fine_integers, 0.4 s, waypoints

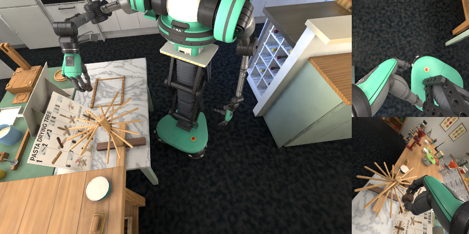R 477 -257 1194, 0 -1 -100, 87 50 0, 24, tips 15 27 124, 23 66 125, 5 67 125, -10 43 56, -22 42 51. L 1 282 657, -6 -69 -72, -48 -62 62, 96, tips 15 12 123, 21 -106 124, 4 -106 125, -13 -107 122, -28 -104 102. Base. Camera 716 349 1718, -45 -28 -85, -49 87 -3
47732,-25735,119398,15695,27166,-77,2422,1499,2714,12389,2349,6554,12495,547,6717,12482,-1044,4303,5591,-2209,4201,5106,98,28232,65730,23040,-6188,1727,9600,1507,1204,12307,2111,-10569,12422,397,-10623,12529,-1255,-10688,12155,-2813,-10440,10220,0,0,0

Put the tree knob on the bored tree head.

47450,-25776,119554,15685,27139,-69,913,1699,4490,11887,2277,5721,12280,537,5803,12092,-1064,4333,5561,-2144,4120,5095,-67,28218,65734,23038,-6205,1758,9600,1504,1195,12310,2112,-10563,12425,397,-10616,12531,-1257,-10692,12153,-2814,-10436,10223,4605,3843,1078
